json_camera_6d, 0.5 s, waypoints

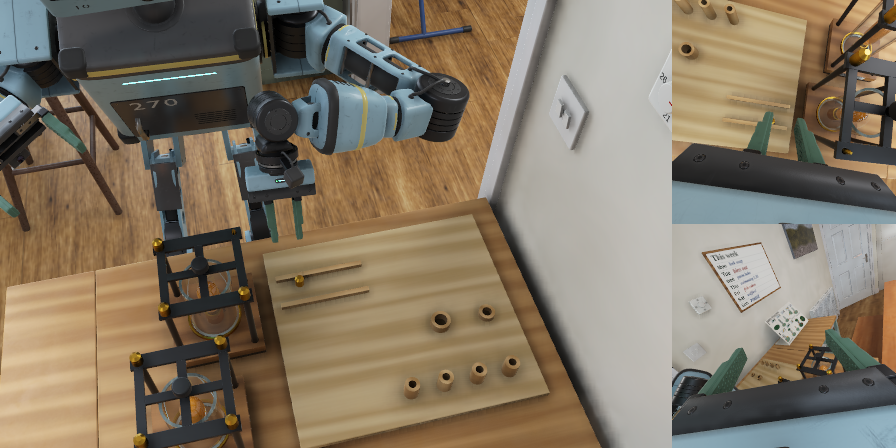R -390 -65 903, 77 54 -32, -63 73 -28, 110. L -85 15 1168, 8 90 44, -99 13 -10, 31. Base. Camera 1134, -1 -59 -81
{"right": {"position": [-0.390, -0.065, 0.903], "rotation": [-0.084, -0.419, -0.904, -0.627, 0.727, -0.279], "gripper": 0.110}, "left": {"position": [-0.085, 0.015, 1.168], "rotation": [0.149, 0.422, -0.894, -0.986, 0.134, -0.101], "gripper": 0.031}, "base": [0.000, 0.000, 0.000]}

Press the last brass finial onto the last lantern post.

{"right": {"position": [-0.390, -0.065, 0.903], "rotation": [-0.084, -0.419, -0.904, -0.628, 0.727, -0.279], "gripper": 0.110}, "left": {"position": [-0.069, 0.079, 1.259], "rotation": [0.155, 0.429, -0.890, -0.984, 0.143, -0.103], "gripper": 0.031}, "base": [0.000, 0.000, 0.000]}
